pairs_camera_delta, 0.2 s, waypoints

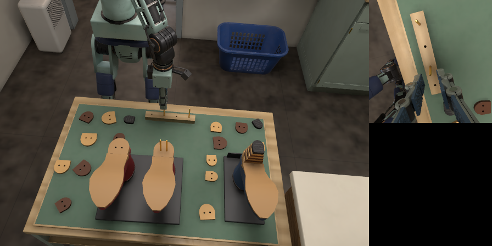R -78 -82 1049, -5 58 81, -4 81 -58, 26. Base. Camera 932, 5 -58 -82

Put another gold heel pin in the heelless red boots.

position x=+0 y=+6 z=+8 grip=-4 | base forward=+0 left=+0 turn_left=+0.0
